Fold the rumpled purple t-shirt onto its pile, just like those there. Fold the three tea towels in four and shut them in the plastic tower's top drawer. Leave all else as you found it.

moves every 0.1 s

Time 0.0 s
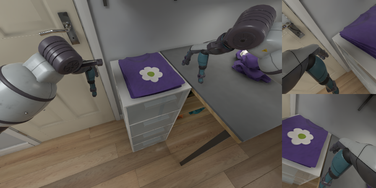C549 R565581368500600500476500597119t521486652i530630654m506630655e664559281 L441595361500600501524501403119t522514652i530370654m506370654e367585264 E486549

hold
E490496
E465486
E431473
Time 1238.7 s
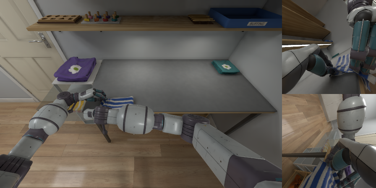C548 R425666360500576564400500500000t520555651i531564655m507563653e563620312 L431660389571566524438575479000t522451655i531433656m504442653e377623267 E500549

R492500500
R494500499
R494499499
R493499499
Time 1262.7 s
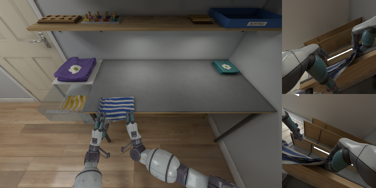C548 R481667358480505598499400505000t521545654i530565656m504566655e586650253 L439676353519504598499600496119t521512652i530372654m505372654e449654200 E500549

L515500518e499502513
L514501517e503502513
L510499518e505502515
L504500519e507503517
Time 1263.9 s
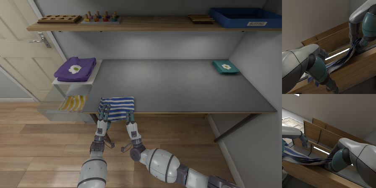C548 R481667358479505598499400505000t521545654i530565656m504566655e586650253 L444672366519505598499600495119t521512652i530372654m505372654e451656211 E500549

L499495495
R500500500 L499495494
L499495495
L498495495
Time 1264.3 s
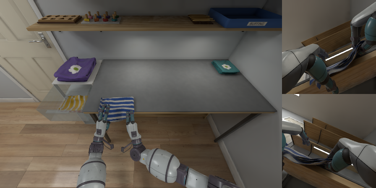C548 R481668358479505598499400505000t521545654i530565656m504566655e586650253 L444670364519505598499600495119t521512652i530372654m505372654e451656208 E500549

L498494496e493499493
L499495495e490498491
L498494495e492498492
L497493495
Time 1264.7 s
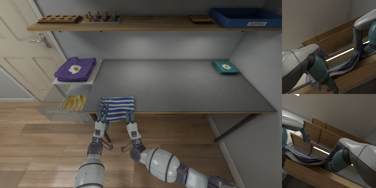C548 R481668359479505598499400505000t521545654i530565656m504566655e586650254 L443667362519505598499600495119t521512652i530372654m505372654e449655205 E500549

L498493495
L498494495
L497493496
L497494496
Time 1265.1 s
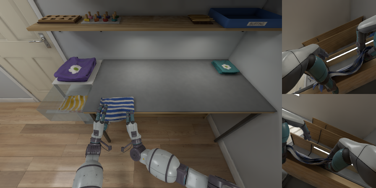C548 R481668358479505598499400505000t521545654i530565656m504566655e586650253 L442664360519505598499600495119t521512652i530372654m505372654e448655202 E500549

L498496497
hold
hold
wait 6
Lt500501500i500501501m500501500
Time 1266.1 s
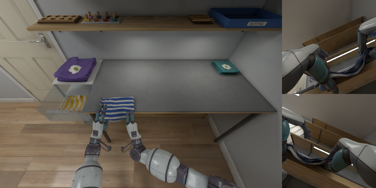C548 R481668358479505598499400505000t521545654i530565656m504566655e586650253 L441664359519505598499600496119t521512652i530372654m505372654e448655202 E500549

Lt500497501i500506501m500504500
L499500499t500494501i500510501m500507500e505500500
Lt500490501i500509500m500510500e506500500
L499501499t500490500i500505498m500511500
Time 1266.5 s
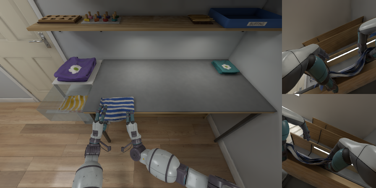C548 R481668358479505598499400505000t521545654i530565656m504566655e586650253 L441664359519505598499600496105t522506654i530383656m505379654e449655202 E500549

L498501499t500490500i500505499m500511500
L498501499t500490500i500507500m500510500
L499501499t500489500i500509500m500510500
L499501498t500489500i500510500m500511500
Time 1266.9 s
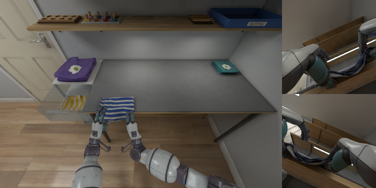C548 R481668358479505598499400505000t521545654i530565656m504566655e586650253 L441664358519505598499600496081t522493654i530391655m506393654e449655201 E500549

Lt500490500i500511500m500511500
L499500499t500491500i500511500m500511500
L498500499t500491500i500511500m500511500
L498501499t500491500i500511500m500511500
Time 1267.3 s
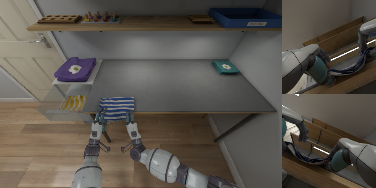C548 R481668358479505598499400505000t521545654i530565656m504566655e586650253 L440664358519505598499600496054t522481654i530405655m506407654e449655201 E500549

L499501499t500491500i500511500m500511500
L499500499t500490500i500511500m500505500
L499500499t500490500i500506500m500505500
L498501499t500498499i500503499m500502500
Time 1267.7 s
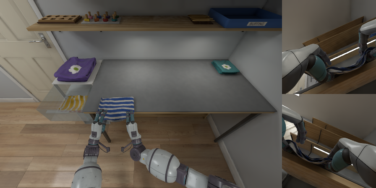C548 R481668358479505598499400505000t521545654i530565656m504566655e586650253 L439665357519505598499600496031t522469654i530418655m506417654e449655201 E500549

Lt501487496i500510497m500508498
L499501499t500498500i500501500m500502500
Lt500497500i500501500
L499500499t501489497i500506498m500503499
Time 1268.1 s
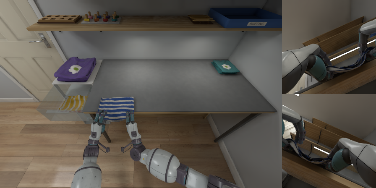C548 R481668358479505598499400505000t521545654i530565656m504566655e586650253 L439665357519505598499600496022t522464653i530422654m506421654e449655201 E500549

L499500499t500501501i500498501m500499501
L499501499
L499501500t499507502m500497501
L498501500
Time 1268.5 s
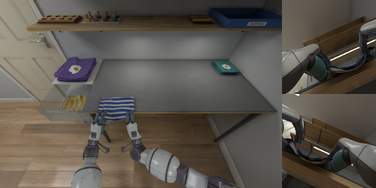C548 R481668358479505598499400505000t521545654i530565656m504566655e586650253 L439665357519505598499600496023t522464653i530420655m506420655e449655201 E500549

hold
L499501499
L499501499
hold
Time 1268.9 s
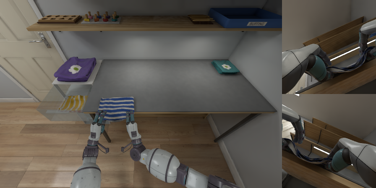C548 R481668358479505598499400505000t521545654i530565656m504566655e586650253 L438666357519505598499600496024t522465653i530420655m506420655e448655201 E500549

L499501500
L499501500
L499501499
L499501499
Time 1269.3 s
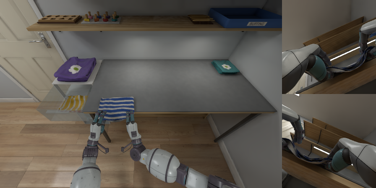C548 R481668358479505598499400505000t521545654i530565656m504566655e586650253 L438666356519505598499600496024t522465653i530420655m506420655e448655201 E500549

hold
L499501500
hold
hold
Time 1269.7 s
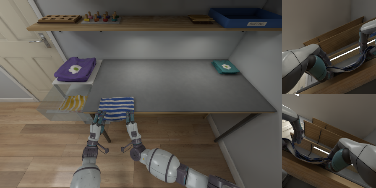C548 R481668358479505598499400505000t521545654i530565656m504566655e586650253 L437666356519505598499600496024t522465653i530420655m506420655e448655201 E500549

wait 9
L499500499
L498500499
L497500499
L497500499e503500500
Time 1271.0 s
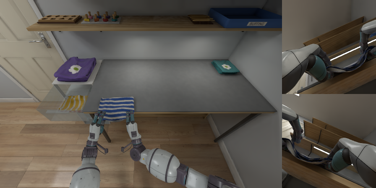C548 R481668358479505598499400505000t521545654i530565656m504566655e586650254 L436666356519505598499600496024t522465653i530420655m506420655e448655200 E500549

L498501499e504500500
L499501499
hold
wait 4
Lt500497500i500504500m500504500
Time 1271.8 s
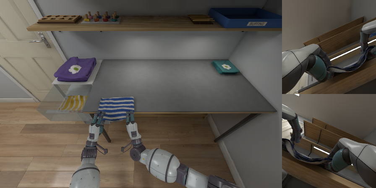C548 R481668358479505598499400505000t521545654i530565656m504566655e586650253 L436667355519505598499600496024t522465653i530420655m506420655e449655200 E500549

Lt500495500i500506500m500505500
Li500506500m500505500
Lt500496500i500506500m500506500
Lt500496500i500506500m500506500
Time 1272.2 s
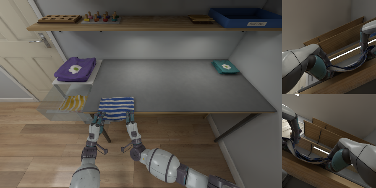C548 R481668358479505598499400505000t521545654i530565656m504566655e586650253 L436667355519505598499600496013t522460653i530427655m506426655e449655200 E500549

Lt500496500i500507500m500506500
Lt500496500i500507499m500506499
Lt499496500i500507499m500506499
Lt499495500i500506499m500505500
